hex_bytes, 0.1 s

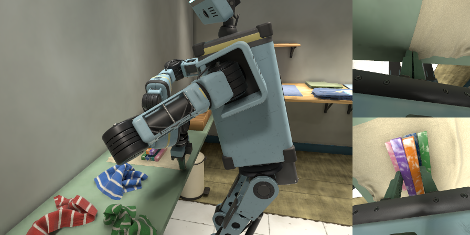R -116 494 1072, 0 100 -1, -96 0 29, 37. L 9 527 923, 6 98 20, 29 -21 93, 1. Base. Camera 548, -1 32 95, 100 3 0

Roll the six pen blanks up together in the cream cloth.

7FC7FD805800800800FF6800800800800800800FFA800800800
